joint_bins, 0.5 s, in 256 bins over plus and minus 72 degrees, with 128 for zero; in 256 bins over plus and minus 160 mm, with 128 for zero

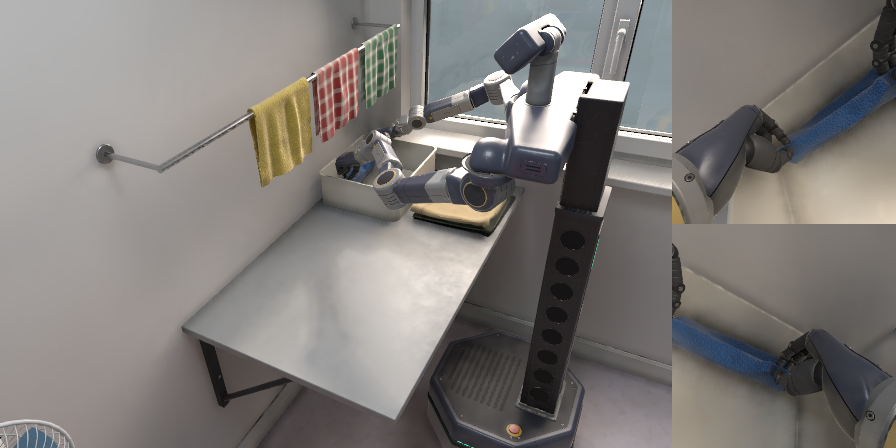R joints 54 87 -112 68 -103 15 -146, 677 -331 854, 28 17 -95, 96 -3 27, 3, tips 17 41 122, 21 59 125, 4 59 125, -13 54 122, -28 56 109. L joints -16 71 -69 40 24 -56 60, 678 -137 854, 18 -7 -98, -98 9 -19, 0, tips 16 -40 123, 17 -56 124, 7 -45 63, -10 -43 56, -22 -42 50. Torso joints 519. Base. Camera -204 1336 1808, 45 -70 -56, -86 -50 -7

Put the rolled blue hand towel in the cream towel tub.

123 124 129 119 126 121 126 0 128 128 128 128 128 128 128 128 128 128 128 128 128 128 128 125 128 127 119 121 139 132 1 128 128 128 128 128 128 128 128 128 128 128 128 128 128 128 128 128 128 128
